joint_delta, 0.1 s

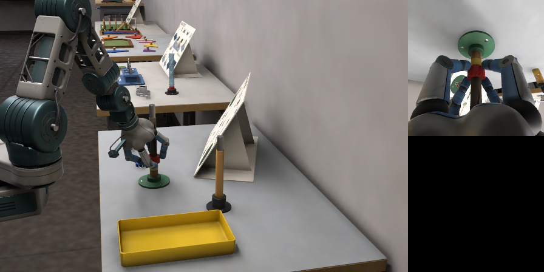R joints 57 -99 22 132 8 -7 -31, 498 108 84, 48 24 -84, 21 90 38, 38, tips 0 -28 157, 30 0 157, 0 29 157, -28 0 157. Torso joints 547. Base. Camera 106 -1155 642, 38 86 -35, 91 -40 1

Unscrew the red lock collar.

R550612518462296533158485t500509496i485500494m501485494r514500495 T498 B500500500
